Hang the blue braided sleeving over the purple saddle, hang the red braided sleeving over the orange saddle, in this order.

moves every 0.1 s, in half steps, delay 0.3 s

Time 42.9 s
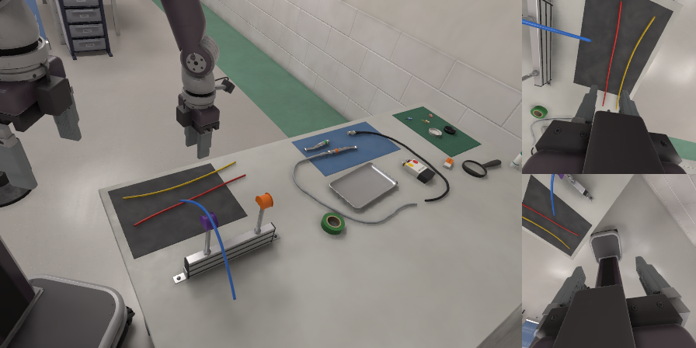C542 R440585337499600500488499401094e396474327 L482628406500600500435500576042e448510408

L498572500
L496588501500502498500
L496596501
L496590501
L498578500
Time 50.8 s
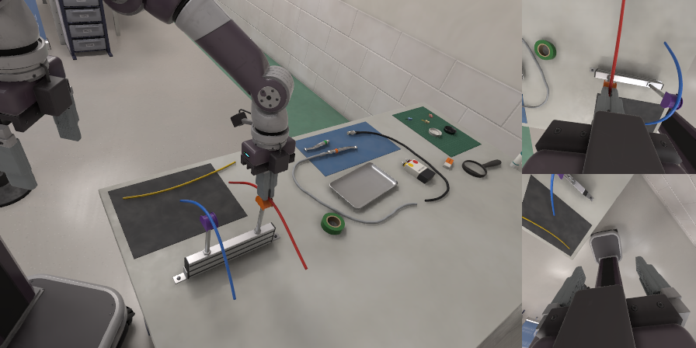C542 R440585337499600500488500401094e395474327 L523624372511599490416504446005e456537393

L498498500502500500537
hold
L498498500500500500500
hold
L496490501
L495478503
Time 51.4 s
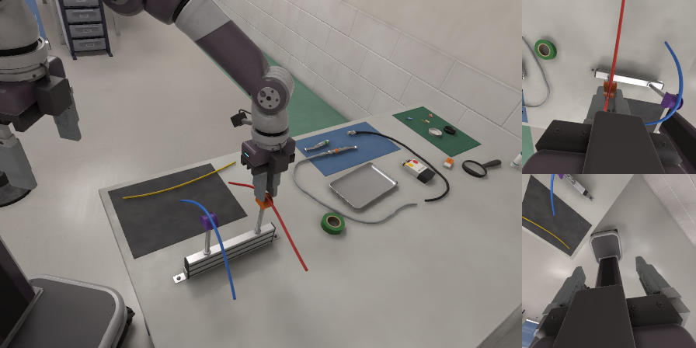C542 R440585337499600500488500401094e395474327 L523624372511599491416504446035e456538393

L494462508
L489448513502500501500
L482434525503500503500
L473420542503500503500
L467418550503500503500
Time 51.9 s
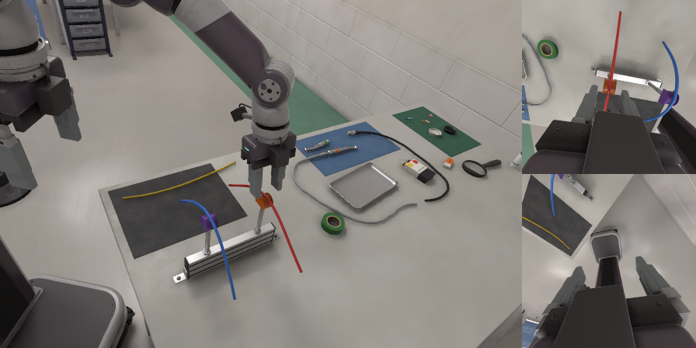C542 R440585337499600500488500401094e395474327 L522620373511599490416504446042e455533393

L468434545
L474452537502500501500
L482468527
L488480517
hold
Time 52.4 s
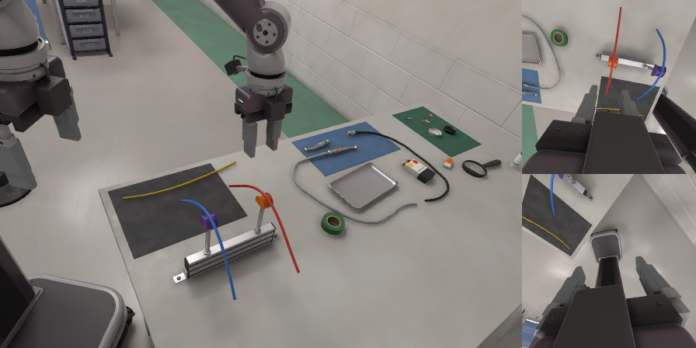C542 R440585337499600500488500401094e395474327 L516601382509599492416504446042e449513399

hold
hold
hold
hold
hold
